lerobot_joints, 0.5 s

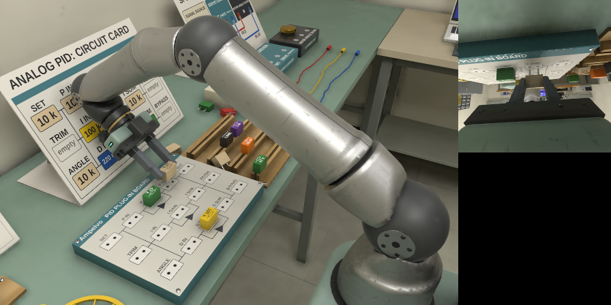R joints 2 54 -6 69 -1 108 -7, 515 -54 41, -79 0 -62, 0 -100 0, 36. Torso joints 455. Camera 51 510 587, 39 -72 -58, -88 -48 0
{"j1.pos": 1.6, "j2.pos": 54.5, "j3.pos": -5.8, "j4.pos": 69.1, "j5.pos": -1.0, "j6.pos": 108.1, "j7.pos": -6.9, "grip.pos": 33, "t1.pos": 454.8}

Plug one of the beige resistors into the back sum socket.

{"j1.pos": 1.8, "j2.pos": 54.9, "j3.pos": -5.6, "j4.pos": 69.3, "j5.pos": -1.2, "j6.pos": 107.6, "j7.pos": -7.5, "grip.pos": 24, "t1.pos": 454.8}
